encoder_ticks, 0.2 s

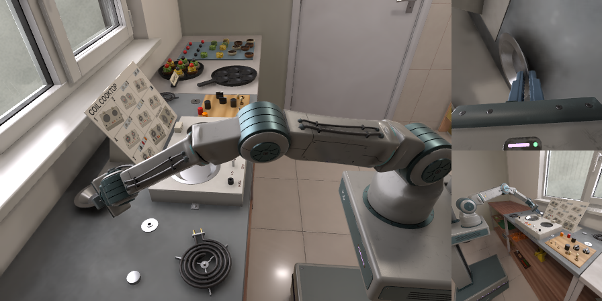R joints -15 68 -15 55 -40 34 -9, 861 2 41, 57 -45 -69, -54 42 -73, 8. Torso joints 483. Base. Camera 422 573 668, 11 -79 -60, -99 -10 -4
1872,2820,1873,2671,1594,2431,1942,8,483,0,0,2048

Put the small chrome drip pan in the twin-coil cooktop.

1866,2751,1889,2726,1608,2457,1922,0,483,0,0,2048
